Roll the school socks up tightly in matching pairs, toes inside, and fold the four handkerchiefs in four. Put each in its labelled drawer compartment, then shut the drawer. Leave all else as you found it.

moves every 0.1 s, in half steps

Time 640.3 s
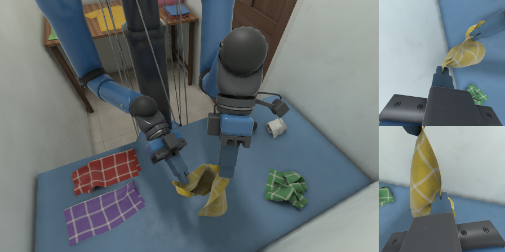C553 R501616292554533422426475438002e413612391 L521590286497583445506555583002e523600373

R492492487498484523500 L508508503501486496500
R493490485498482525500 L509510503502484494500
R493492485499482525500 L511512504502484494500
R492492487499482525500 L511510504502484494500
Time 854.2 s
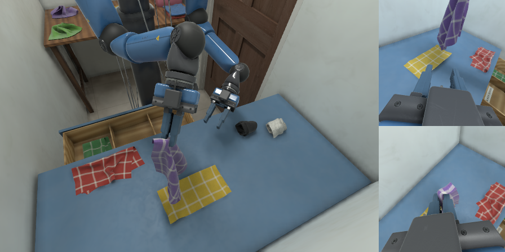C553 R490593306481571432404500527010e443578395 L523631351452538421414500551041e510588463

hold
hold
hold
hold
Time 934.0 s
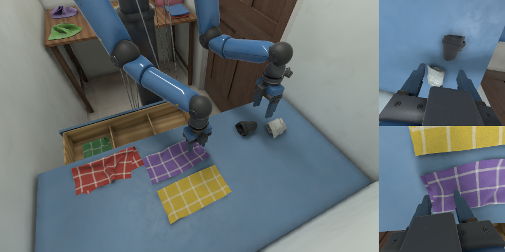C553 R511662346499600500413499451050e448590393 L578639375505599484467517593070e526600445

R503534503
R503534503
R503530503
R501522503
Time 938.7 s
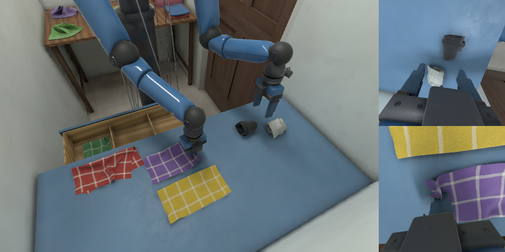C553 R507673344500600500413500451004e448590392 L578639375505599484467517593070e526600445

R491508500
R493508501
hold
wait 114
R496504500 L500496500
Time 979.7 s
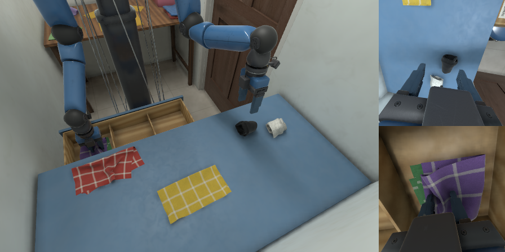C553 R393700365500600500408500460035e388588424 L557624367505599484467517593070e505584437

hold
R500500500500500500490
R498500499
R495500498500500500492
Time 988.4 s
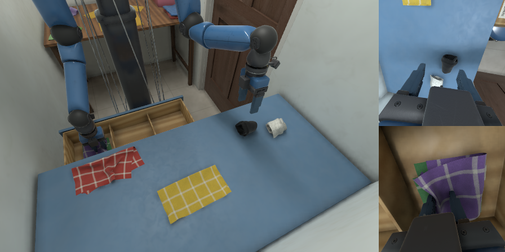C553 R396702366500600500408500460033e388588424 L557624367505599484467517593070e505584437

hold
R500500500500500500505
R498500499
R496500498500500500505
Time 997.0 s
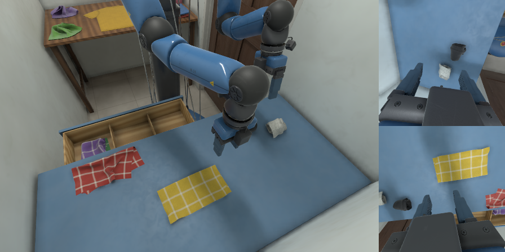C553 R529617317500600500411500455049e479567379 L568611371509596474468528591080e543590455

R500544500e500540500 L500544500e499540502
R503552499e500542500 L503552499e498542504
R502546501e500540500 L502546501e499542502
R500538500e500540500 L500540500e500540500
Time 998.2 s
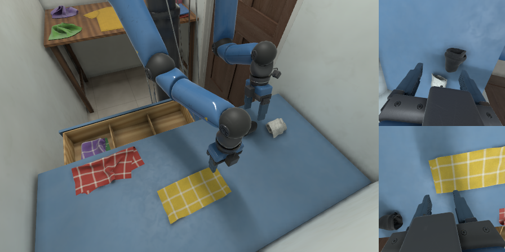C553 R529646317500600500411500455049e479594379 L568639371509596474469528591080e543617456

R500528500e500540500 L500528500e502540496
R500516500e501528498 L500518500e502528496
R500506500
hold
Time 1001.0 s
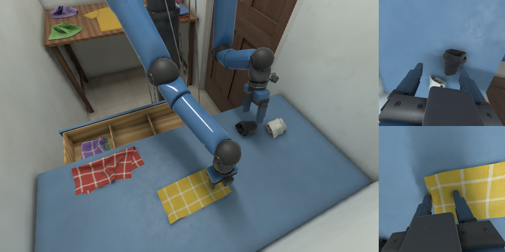C553 R532672313504600502410505457049e482593373 L568644371509596474469528591080e543622455

hold
R500500500
R500502500
R500502500
R500502500
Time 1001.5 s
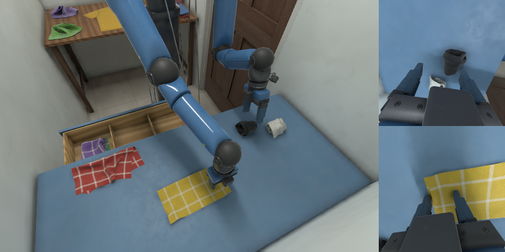C553 R532672313504600502410505457049e482593373 L568643371509596474469528591080e543622455

hold
R498504499
R496504498
R494502499
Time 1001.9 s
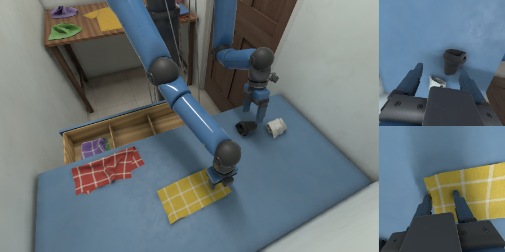C553 R532672313504600502410505457048e482592372 L568643371509596474469528591080e543622455

R494502499
R496504498
R496504498
R495504498
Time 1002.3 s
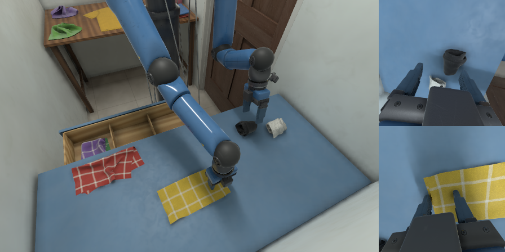C553 R531672312504600502410505457048e482593372 L568643371509596474469528591080e543622455

hold
hold
R497504501
hold
hold
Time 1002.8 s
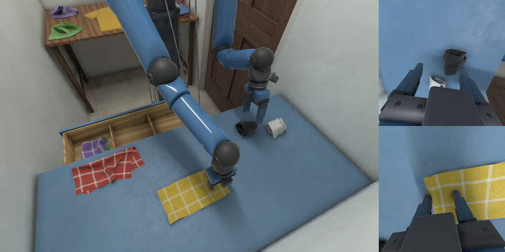C553 R531672312504600502410505457048e481593372 L568643371509596474469528591080e543622455

R498498499
R496496500
R496496500498500505500
R496496498496500509500
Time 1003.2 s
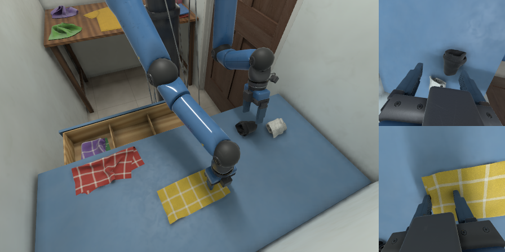C553 R530672312502600501410502457049e481593373 L568644371509596474469528591080e543623455

hold
R500498500499500502500
hold
hold
hold
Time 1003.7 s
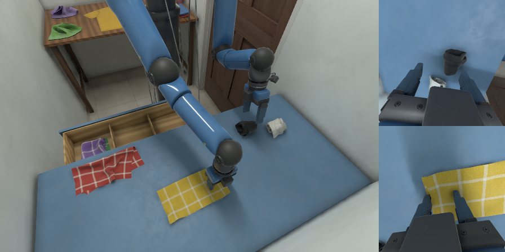C553 R530671312500600500410500457049e482593373 L568644371509596474469528591080e543622455

hold
R501500503
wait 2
R500500500
hold
R500500500
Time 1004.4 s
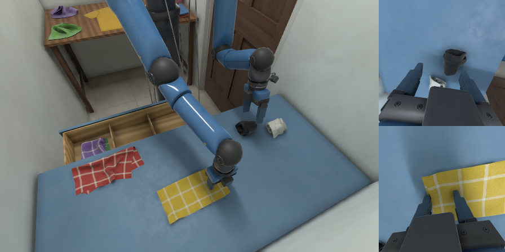C553 R530672312500600500410500457049e482593373 L568644371509596474469528591080e543622455

R500504500
R500510500
R500512500
R499514502
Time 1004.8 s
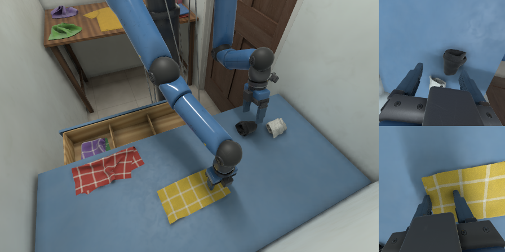C553 R530673312500600500410500457049e483592372 L568643371509596474469528591080e543622455

R499512502
R497510501
R497508501
hold
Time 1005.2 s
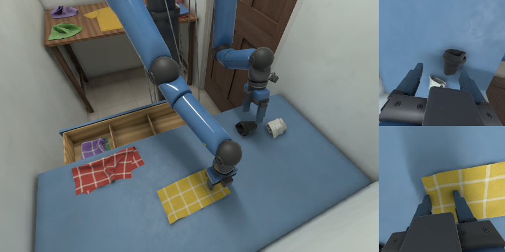C553 R530673312500600500410500457049e483592372 L568644371509596474469528591080e543622455

hold
R499506502
hold
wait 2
R500498500
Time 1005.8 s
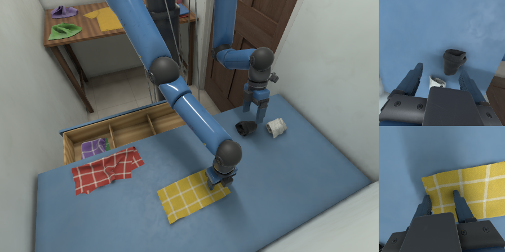C553 R530673312500600500410500457049e483592372 L568643371509596474469528591080e543622455

R499496502
hold
R500496500
R500496500499500502500
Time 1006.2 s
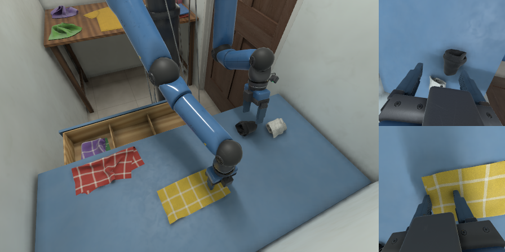C553 R530672312500600500410500457049e482593373 L568644371509596474469528591080e543623455

R502498501500500504500
hold
hold
hold
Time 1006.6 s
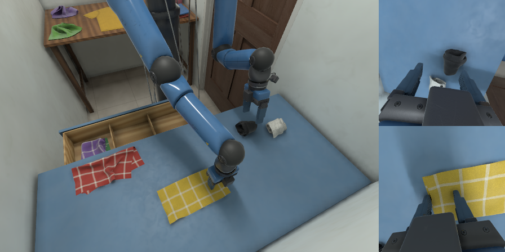C553 R531672312498600500410498457049e484591372 L568643371509596474469528591080e543622455

hold
hold
hold
R500504500
R500510500
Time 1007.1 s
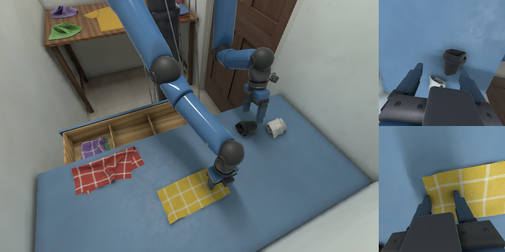C553 R530672312498600500410498457049e484591372 L568644371509596474469528591080e543622455

R500512500
R499514502
R497512501
R497510501
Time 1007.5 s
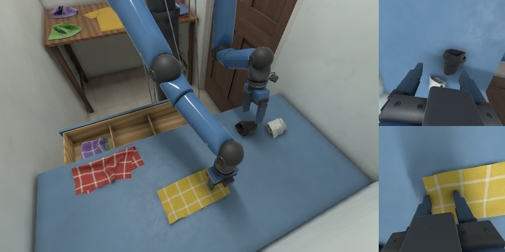C553 R531673312499600500410499457049e484589371 L568643371509596474469528591080e543622455

R499508502
hold
hold
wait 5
R497506501
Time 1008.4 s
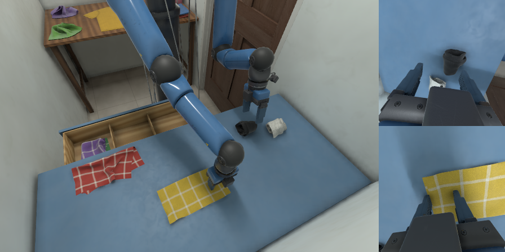C553 R531672312499600500410499457049e484590371 L568643371509596474469528591080e543622455

hold
hold
R498508504
hold
hold
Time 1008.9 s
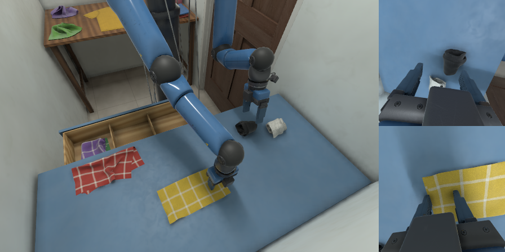C553 R531672312499600500410499457049e484590371 L568643371509596474469528591080e543622455

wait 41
R499506502499500502492
R499508502
hold
hold
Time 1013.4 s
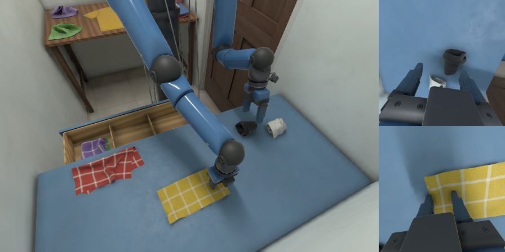C553 R531672312498600500410499457041e484590371 L568643371509596474468528591080e543622455

R495508502500500500497
R491508500500500500496
R490508498499500502493
R492508499
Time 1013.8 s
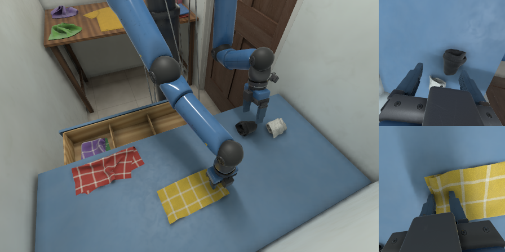C553 R530673312499600500410499457031e483591372 L568643371509596474468528591080e543622455

R491508500499500502496
R489508500
R490508498501500503494
R492508499
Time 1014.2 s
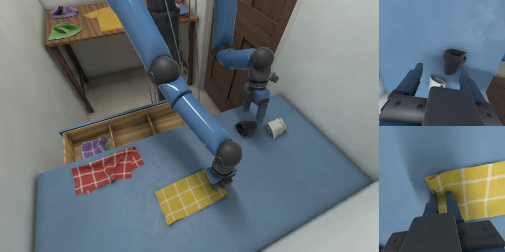C553 R529673311499600500410499457022e483591372 L568643371509596474469528591080e543622455

R492508499500500500495
R489508500
R489510500499500502494
R492510499
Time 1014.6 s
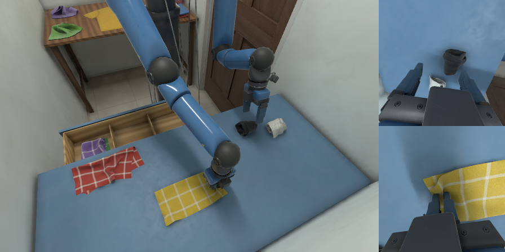C553 R528673311499600500410499457012e482592372 L568643371509596474469528591080e543622455

R492508499501500503496
R490510498
R490510498500500500495
R489510500
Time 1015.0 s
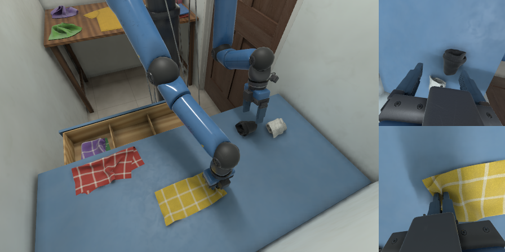C553 R527672310499600500410499457008e482592371 L568643371509596474469528591080e543622455

R489510500
R490510498
R492510499
R491510500
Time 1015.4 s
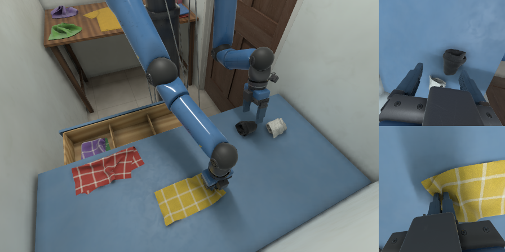C553 R526672310499600500410499457008e481592371 L568643371509596474469528591080e543622455

hold
hold
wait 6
R495508502501500503507
hold
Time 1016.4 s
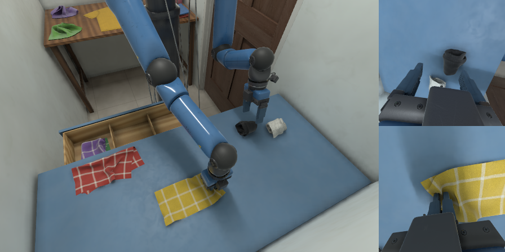C553 R525672309498600500410498457008e481592371 L568643371509596474469528591080e543622455

hold
R497508501500500500500
hold
R499508502
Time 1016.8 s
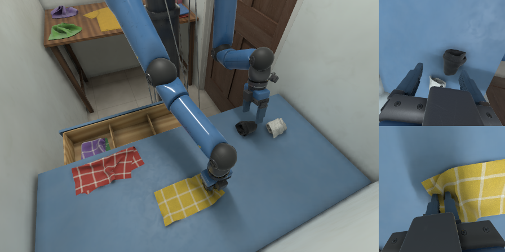C553 R525672309498600500410499457015e481593371 L568643371509596474469528591080e543622455

R501508503500500500507
R503508503
R506508505500500500507
R507508508
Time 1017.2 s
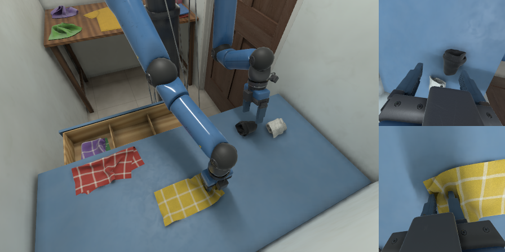C553 R526673310499600500410499457028e481592371 L568643371509596474469528591080e543622455

R506508507500500500508
R506508507
R506508507502500501507
R506508505
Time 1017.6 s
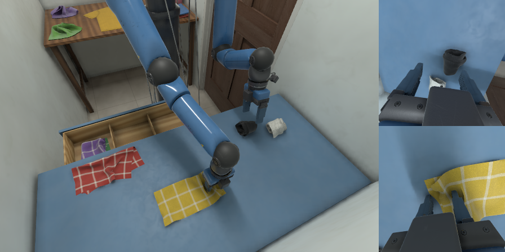C553 R527673310498600499410498457043e482592372 L568643371509596474469528591080e543622455

R506508505500500500508
R507508508
R507508508502500501505
R507508508
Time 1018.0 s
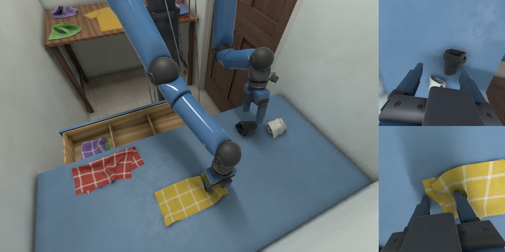C553 R529673311499600499410499457055e483591372 L568643371509596474469528591080e543622455

R506508507
R506506507
hold
R502508505
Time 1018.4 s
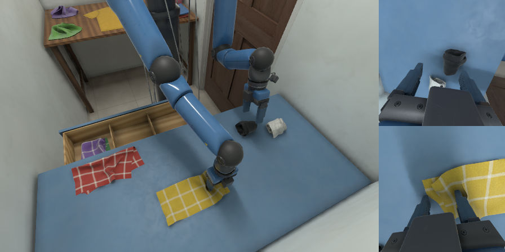C553 R530673312499600499410499457055e484591372 L568643371509596474469528591080e543623455

hold
hold
hold
R500500500500500500497
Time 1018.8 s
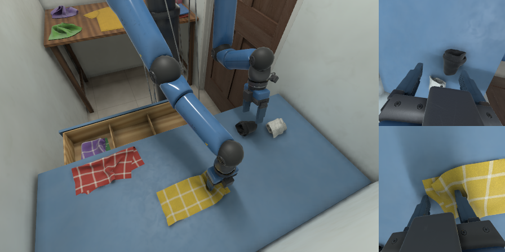C553 R531673312499600499410499457055e484590372 L568643371509596474469528591080e543622455

R501496503
R502490505502498501490
R502480505502498501495
R503470503500500500494
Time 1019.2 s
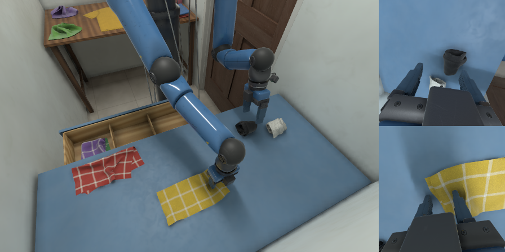C553 R531669312499600500410499456045e483592373 L568644371509596474468528591080e543623455

R504472502
R499478502500500500484
R490484507
R481490513501500498485
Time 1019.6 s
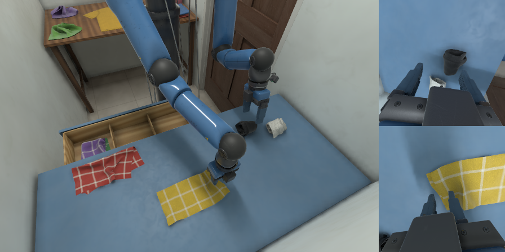C553 R530665313499600500410499456022e482595375 L568644371509596474468528591080e543622455

R473494521
R467494525500500500491
R467496525
R472500523502500501491
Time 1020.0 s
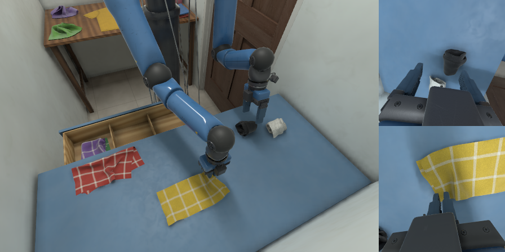C553 R523664319500600500410500456002e475603381 L568643371509596474469528591080e543622455

R483514514
R490526507
R495528502
R497526501
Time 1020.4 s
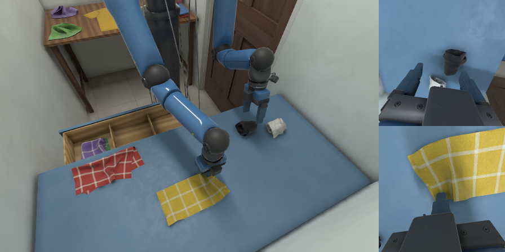C553 R521669320499600501410500456000e473605383 L568644371509596474469528591080e543622455

R499520502
R500514500
hold
R500502500
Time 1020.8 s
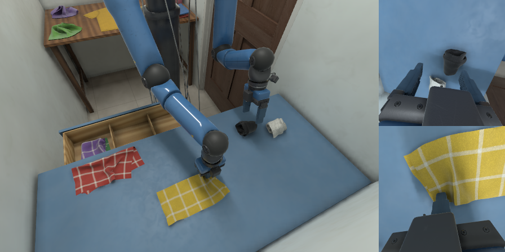C553 R521672320499600501410500456000e473605383 L568643371509596474469528591080e543622455

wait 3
R500500500
hold
R500500500
R502502501
R505502502
R511500505
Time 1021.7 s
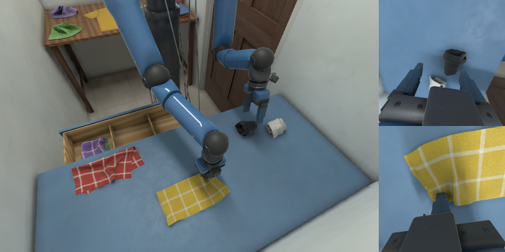C553 R522672320499600501410500456000e474605383 L568644371509596474469528591080e543622455

R513500506
R513502506
R512502508
R512502508
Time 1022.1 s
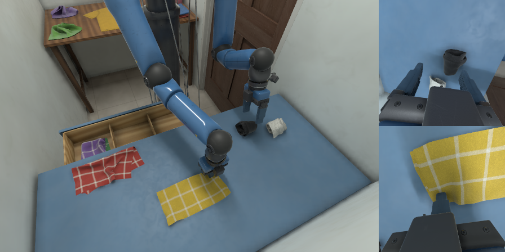C553 R524672321499600501410500456000e475604383 L568643371509596474469528591080e543622455

R511504505
R511504505
R513504506
R513504506
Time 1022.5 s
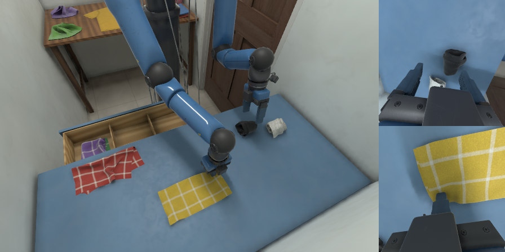C553 R527672322499600500410500456000e477604383 L568643371509596474469528591080e543622455

R512504508
R512504508
R513504506
R513504506500500500500
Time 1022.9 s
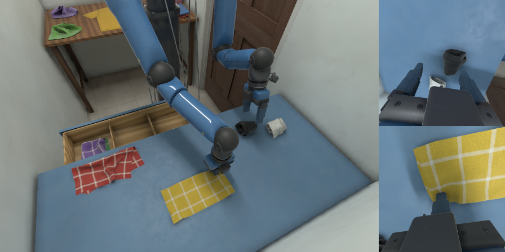C553 R529672324499600500410500456000e478603383 L568643371509596474469528591080e543622455

hold
hold
hold
R500496500500500500510
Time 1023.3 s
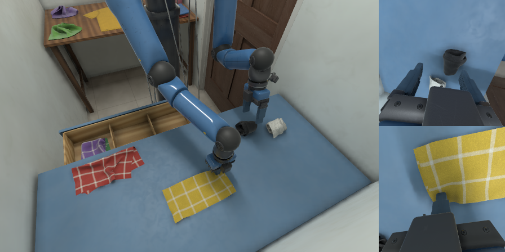C553 R531672324499600500410500456000e479603383 L568643371509596474469528591080e543622455

R501490503500498500509
R501482503
R500476500500498500516
R499476497
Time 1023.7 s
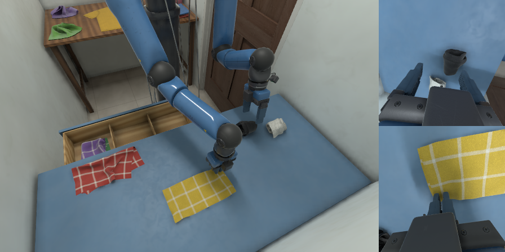C553 R531668324499600500411500455008e478603384 L568644371509596474468528591080e543623455

R502482495501498498519
R508488488
R511492481500498500531
R515496476
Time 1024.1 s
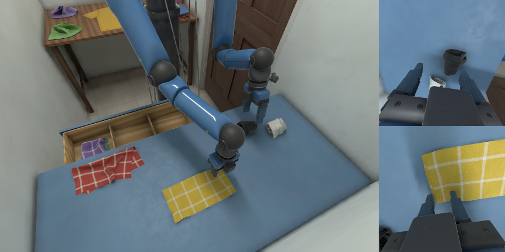C553 R532666322500600500411500454037e480601381 L568643371509596474469528591080e543622455

R518496471500500500515
R517496472
R513498475
R507506484
